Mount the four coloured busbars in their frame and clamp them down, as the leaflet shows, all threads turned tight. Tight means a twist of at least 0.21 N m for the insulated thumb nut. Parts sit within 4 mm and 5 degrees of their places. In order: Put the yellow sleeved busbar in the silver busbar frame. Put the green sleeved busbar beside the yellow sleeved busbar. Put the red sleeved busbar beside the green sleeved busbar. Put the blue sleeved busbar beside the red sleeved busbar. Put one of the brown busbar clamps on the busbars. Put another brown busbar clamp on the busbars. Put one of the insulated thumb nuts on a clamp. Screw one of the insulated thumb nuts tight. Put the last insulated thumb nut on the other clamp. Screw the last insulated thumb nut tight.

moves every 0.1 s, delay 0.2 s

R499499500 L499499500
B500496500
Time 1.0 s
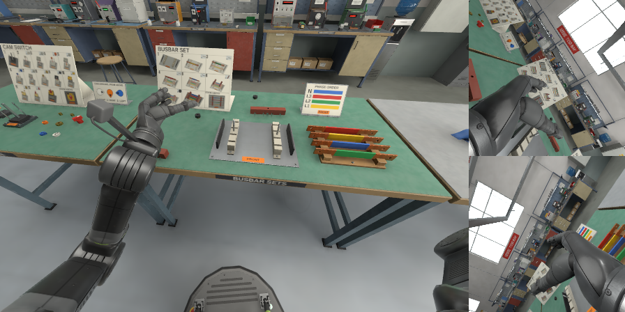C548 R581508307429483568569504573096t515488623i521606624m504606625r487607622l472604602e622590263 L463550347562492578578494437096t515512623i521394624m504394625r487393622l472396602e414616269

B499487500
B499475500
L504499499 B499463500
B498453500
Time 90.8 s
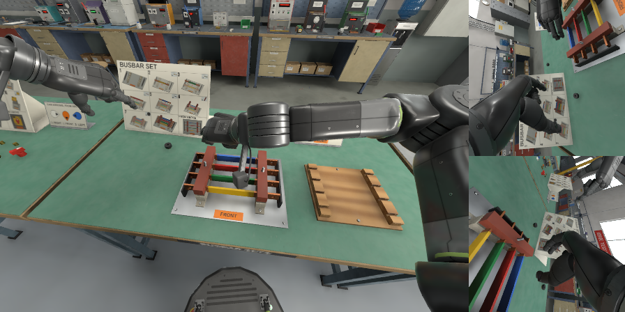C548 R496576337506582557407484533050t515514625i523579625m506580625r490540566l478539559e595539303 L422556343476586544411498455056t515501625i515405626m506456574r490460566l479461559e374561267

R546477511503514510500t500496500i500504500m500503500 L505518516496483493500t500499500i500500499m500500501r500501500l500501500
R546477511502514510500t500498500i500502500 L505518516497483493500t500497499i500502499m500500501
R546476512502513510500t500496500i500504500m500504500 L504518516497483493500t500500499i500500499r500500501l500500501
R546476511503513509500t500498500i500502500m500502500 L504518515497484493500t500496499i500504500
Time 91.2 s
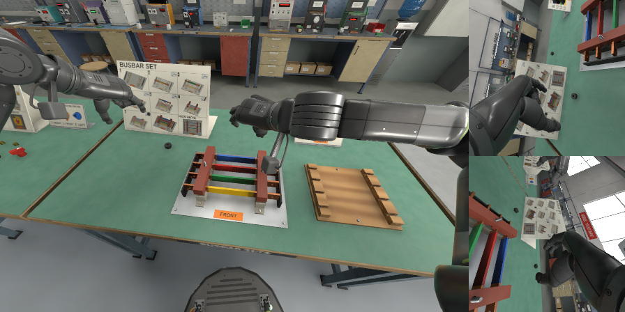C548 R516567343505581559419468549057t515511625i524583625m506583625r490540566l478539559e612541291 L424565350476591532425504434053t515500625i515407626m506456574r490460566l479461559e377565271

R546477511503514509500t500496500i500504500m500504500 L504518515497484493500t500495500i500506500
R545477511502514510500m500502500 L503519515496483493500t500495500e507505509
R545477512502513510500t500495500i500505500m500505500 L504518516496483493500t500495500i500505500
R545476512503513509500t500497500i500503500m500503500 L503517516497484493500t500495500i500505500
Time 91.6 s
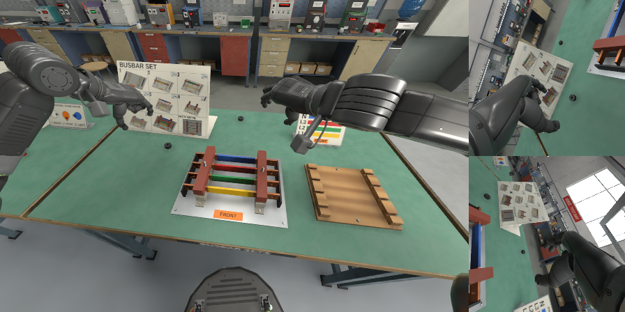C548 R536557348505579561436456563064t515507625i524586625m507586625r490540566l478539559e623543279 L425574357479596521444506417046t515495624i515412625m506456574r490460566l478461560e380567275

R546475511503514510500t500496500i500504500m500505500 L503519515497484493500t500495500i500505500
R545476510502513510500e513500477 L503519515497483493500t500496500i500505500
R540479509502512508500t500496500i500503500m500503500e509500481 L503518515497483493500t500496500i500505500
R535482509502511507500i500503500m500503500e506500486 L503519515497484493500t500496500i500505500
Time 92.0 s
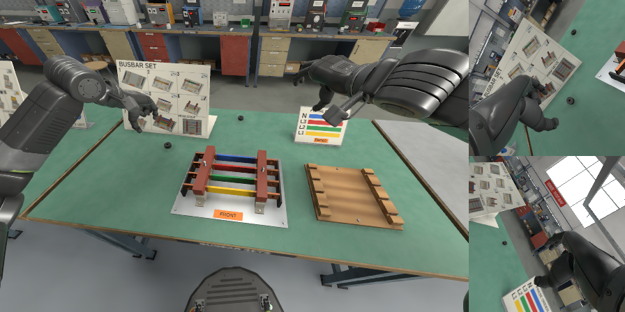C548 R555547353505578563456445571073t515503625i524591625m507591625r490540566l478539559e629545268 L427582364486598511467506406037t515490624i515418625m506456574r490460566l478461560e384571279

R525486507502508506500 L502520516496484493500i500505500
R517489504501505504500 L502520516497484493500t500496500i500505500
R509494501501503501500 L502524513497485494500t500496500
L502527511498487495500t500496500
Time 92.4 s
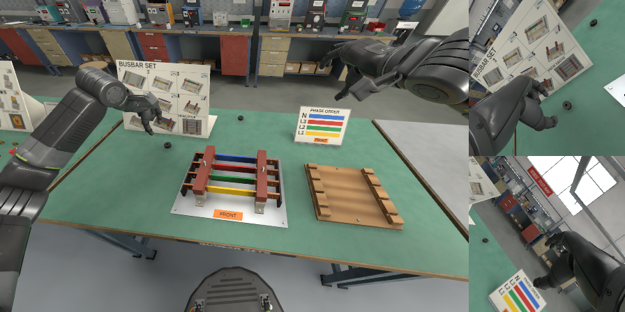C548 R567541356506577563471441575078t515500625i524594625m507594625r490540566l478539559e631545263 L428591370495600503492503400030t515486624i515424625m506456574r490460566l478461560e390574283

L501525507499492497500t500499500
R499499499500500500500 L500519502500496499500t500493499i500508499m500500499r500500499l500500499
L499510499t500499500i500501500m501500500l501500500
L500502499500500500500t500495500i500504500m500500499
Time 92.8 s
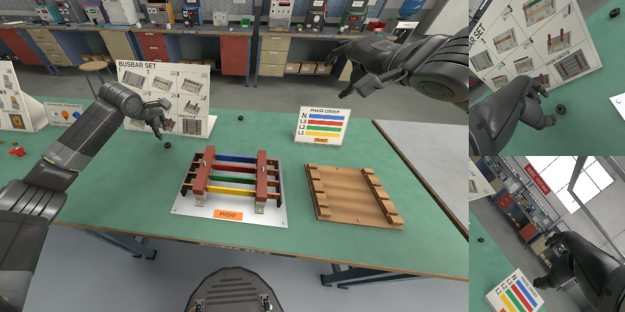C548 R568540356507577564472440575079t515500625i524594625m507594625r490540566l478539559e631545263 L429602374500600500505500400025t515482624i515427625m506456574r490460566l478461560e393579284

R499499498 Lt500501500i500496500m500500501
hold
hold
hold
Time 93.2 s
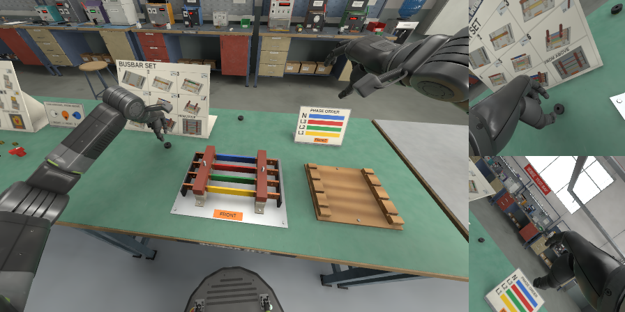C548 R568540356507577564472440575079t515500625i524594625m507594625r490540566l478539559e631545263 L429602374500600500505500400022t515479624i516427625m506456574r490460566l479461560e393579284

hold
hold
hold
R499499499 L498499499
R498499499 L497499499
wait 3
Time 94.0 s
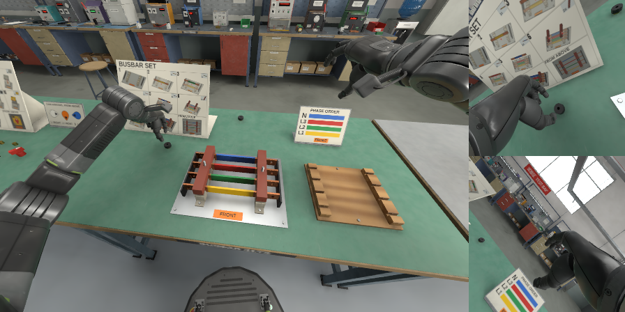C548 R567540356507577564472440575079t515500625i524594625m507594625r490540566l478539559e631545263 L429602374500600500505500400024t515480624i515426625m506456575r490460566l479461560e393579284

L499509499
L499519499
L499524499
L499523499t500498500i500501500
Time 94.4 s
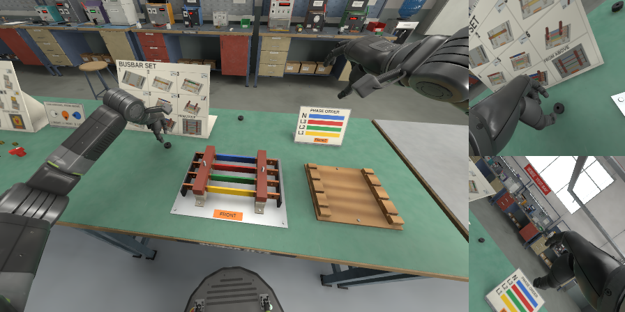C548 R567540356507577564472440575079t515500625i524594625m507594625r490540566l478539559e631545263 L428607374500600500505500400024t515480624i515426625m506456575r490460566l479461560e393581283

L500520499t500496500i500503500
L500515499
L500508499t500496500i500503500
Li500503500
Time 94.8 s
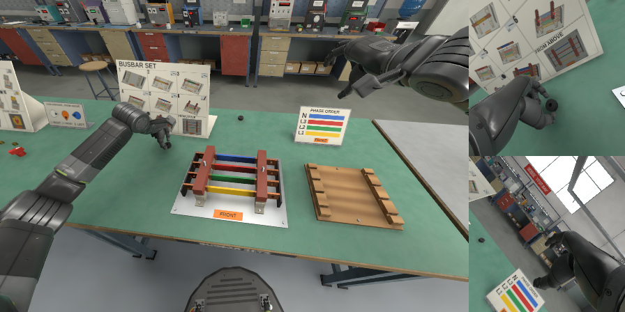C548 R567540356507577564472440575079t515500625i524594625m507594625r490540566l478539559e631545263 L428615374500600500505500400020t515477624i516428625m506456575r490460566l479461560e393585282

Lt500497500i500503500
Li500503500
Lt500497500i500503500
Lt500502500i500503500
Lt500497499m500500499
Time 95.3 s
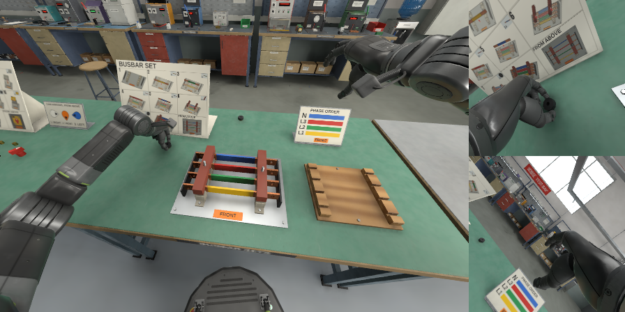C548 R567540356507577564472440575079t515500625i524594625m507594625r490540566l478539559e631545263 L428616374500600500505500400015t515474624i516431625m506456575r490460566l479461560e393585281

Lt501491498i501508498m500500497r500499498l500500498
Lt501485497i501512497r500500497
Lt501487497m500500497l501500497
Lt500487497i501513497m500500497r500500497
Lm500500497r500500497l501500497
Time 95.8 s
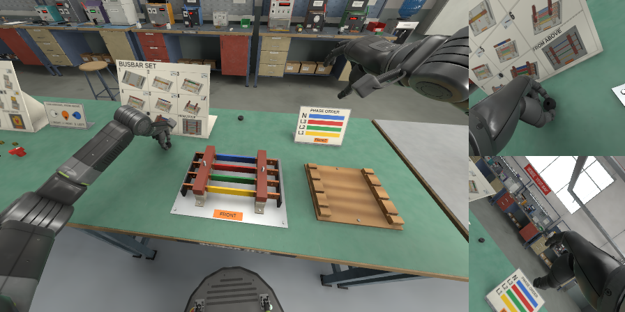C548 R567540356507577564472440575079t515500625i524594625m507594625r490540566l478539559e631545263 L428616374500600500505500400013t516472624i515432625m506456572r490460563l479461558e393585281

Lt501487497m500500497
L500497499t501492498i501509498m500500497r500500497l500500498e498496500
L500485499t501495499i501505499m500500497l500500498
L499471499t500495499m500500497r500499498
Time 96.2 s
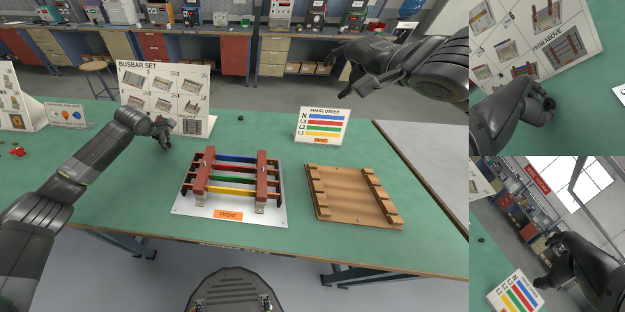C548 R567540356507577564472440575079t515500625i524594625m507594625r490540566l478539559e631545263 L428616374500600500505500400013t515472624i515433625m506456568r490460560l479461555e393585281

L499458499m500499498l500499499
L501450498
L507447493500498500500
L514452487500494500500r499499499l500499500
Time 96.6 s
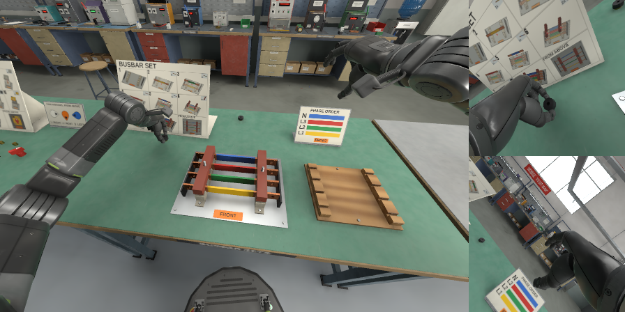C548 R567540356507577564472440575079t515500625i524594625m507594625r490540566l478539559e631545263 L428600374500600500505500400014t515473624i515432625m506456565r490459558l479460553e393578284

L526467477500489500500
L537483468500485500500t501492498i501508498m500500499l500499499e510496510
L542495463499483500500t501491498i501509498r500499499e515501511
L543498463499482500500t501489497i501510497m500500498l500500499e518497514
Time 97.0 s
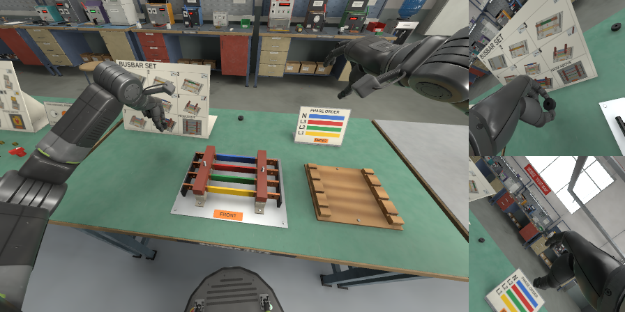C548 R567540356507577564472440575079t515500625i524594625m507594625r490540566l478539559e631545263 L439586365500600501520501402014t515473624i515432625m506455565r490458558l478459553e395573289

L543499463500482500500t501488497i502512497r500499498l500500499e518487516
L543500463499482500500t501487497i502513497e518475518
L544499462499482499500e518454519
L543500463499482499500e521438518
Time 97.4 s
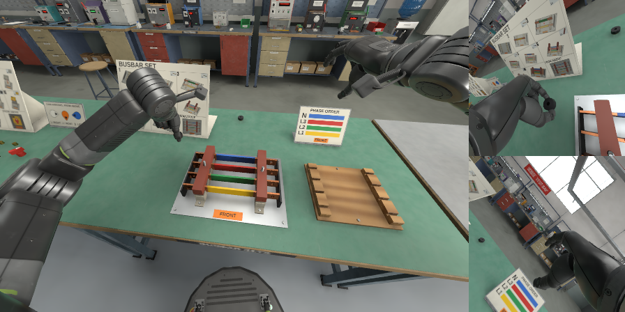C548 R567540356507577564472440575079t515500625i524594625m507594625r490540566l478539559e631545263 L457585349500600501545501411013t515473624i516433625m507455563r490457556l478459551e403568295

L538502465499483500500i501513496e526441515
L531505471499486500500e528456511
L519511481499491500500e520472506
L508515491499496500500e511488503
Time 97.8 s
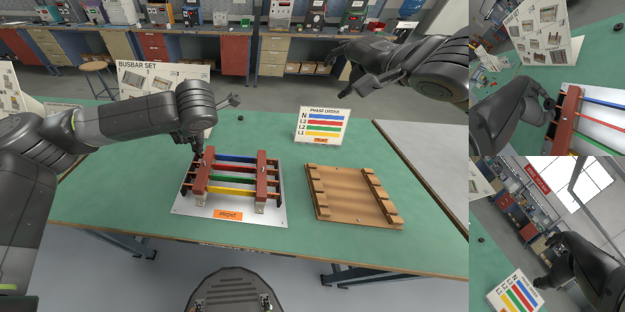C548 R567540357507577564472440575079t515500625i524594625m507594625r490540566l478539559e631545263 L474587335500600501565501424013t515473624i515433625m507455563r490457556l478459551e413545302

L501510497e504496501
Lt501489497i502510497e501498500
L499499499t500493499i501506499
Lt500495499i501504499m500500501r500500501
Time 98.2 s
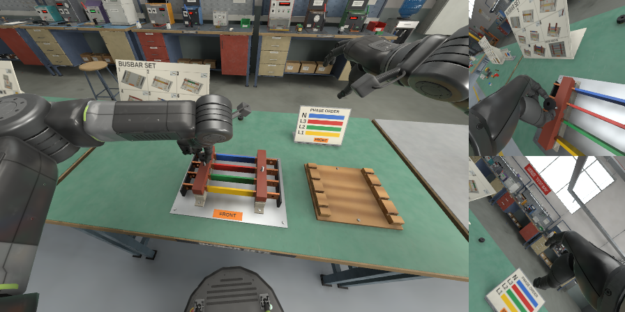C548 R567540357507577564472440575079t515500625i524594625m507594625r490540566l478539559e631544263 L476591333500600500568500426013t515473624i515433625m507455563r490457556l478459551e415542302

Ll501500501
Lm500500502
Li501506499r500500501
hold
hold
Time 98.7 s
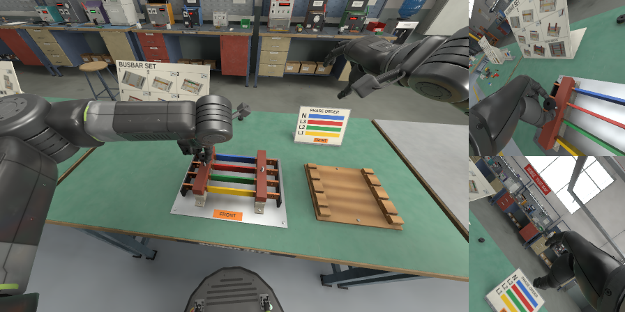C548 R567540357506577564472440575079t515500625i524594625m507594625r490540566l478539559e631545263 L476591333500600500568500426014t515473624i515432625m507455564r490457557l478459552e415542302

L499501498
L499504498e500498500
L499505498e502496500
L499504498e502497500
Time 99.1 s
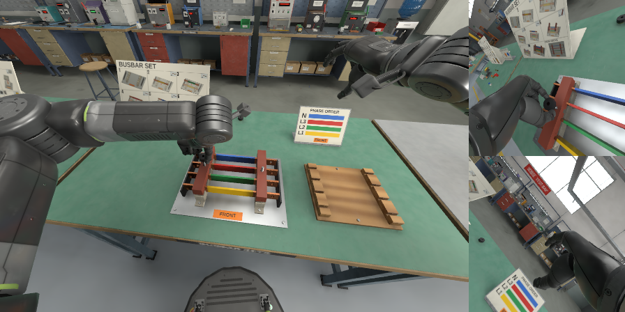C548 R567540357506577564472440575079t515500625i524594625m507594625r490540566l478539559e631545263 L476592333500600500568500426014t515473624i516432625m507455565r490458558l478459552e415542302

L499504498e502497500
L499505499e502497500
L500505499e502497500
L500504499e502497500
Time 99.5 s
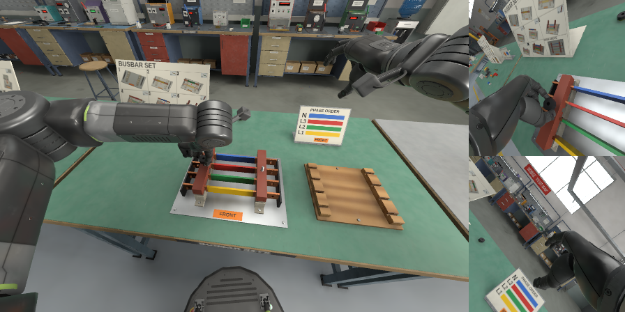C548 R567540356506577564472440575079t515500625i524594625m507594625r490540566l478539559e631544263 L476594332500600500568500426014t515473624i516432625m507455565r490458558l478459552e416540302

L499504499e502497500
Le501498500
Lt501493498i500507498
Lt501492498i501509498m500500499r500500499
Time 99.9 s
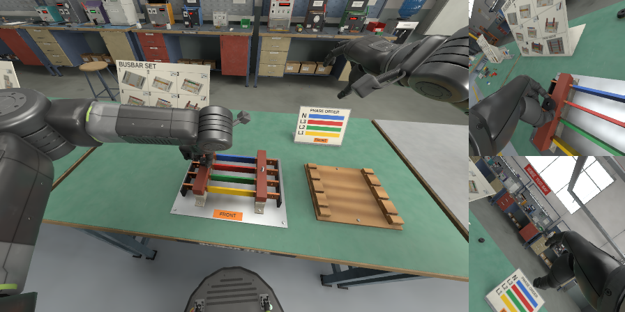C548 R567540356507577564472440575079t515500625i524594625m507594625r490540566l478539559e631545263 L476596332500600500568500426014t514473624i516432625m507455565r490458558l478459552e416539302

Lt501491498i501510498l500500499
L499500499500510499500t502488497i502512497m500500498e494489495
L499500499500531499500t502487497i502513497r500499499e478486487
L499500499500548500500
L499500499500554500500t501487497i502513497
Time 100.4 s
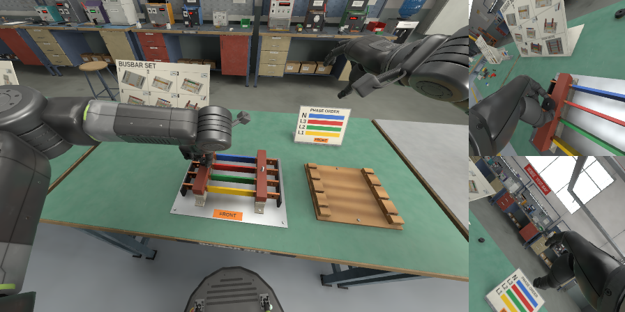C548 R567540357506577564472440575079t515500625i524594625m507594625r490540566l478539559e631545263 L476596333500600500559500419013t515472624i515433625m507455563r490458557l478459551e411536299

L499500499500554500500
L499500499500554499500
L499500499501545499500t500493498i501508498
L499500499501525499500t500499500i500502500
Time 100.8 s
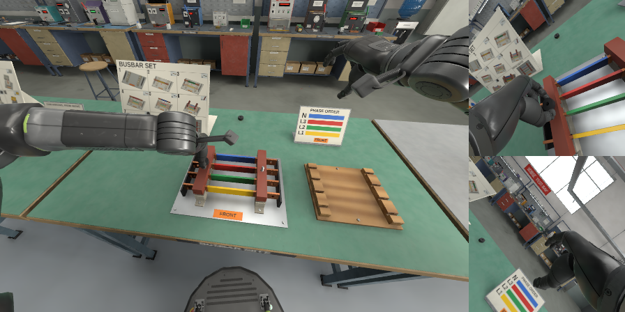C548 R567540357506577564471440575079t515500625i524594625m507594625r490540566l478539559e631545263 L476596332499600500485499401012t516471624i515433625m507455563r490457556l478459551e393539289

Lt500501500i500499500
Lt499502500i500499500
Lt500502500i501498500
Lt500503500i501498500
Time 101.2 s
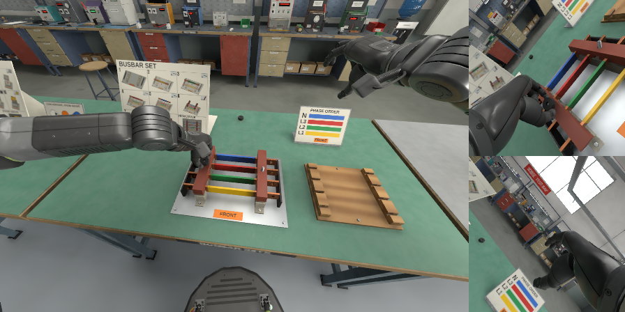C548 R567540357507577564472440575079t515500625i524594625m507594625r490540566l478539559e631545263 L476596332500600500454500411014t516473624i515431625m507455563r490457556l478459551e389541286

Lt500503500i500497500
Lt500504500m500501504r500502503l500501501
Lm500502507r500501503l501502505
Lt500503500i500499500m500501509r500502507l500501504
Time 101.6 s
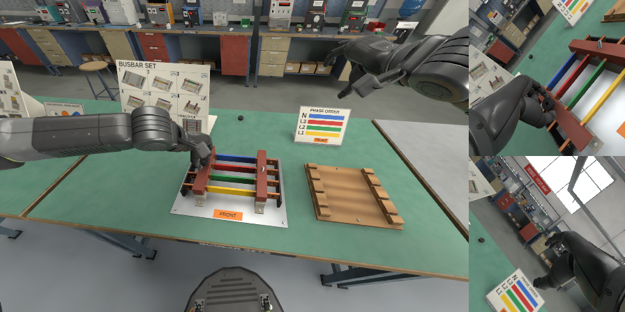C548 R567540357507577564472440575079t515500625i524594625m507594625r490540566l478539559e631545263 L476596332500600500454500411019t516476624i515428625m507456563r490457557l478459551e389541286

Ll500501503
Lm500499504r500500504l500500502
Lr500500502
Lm500500502r500500502l501500502
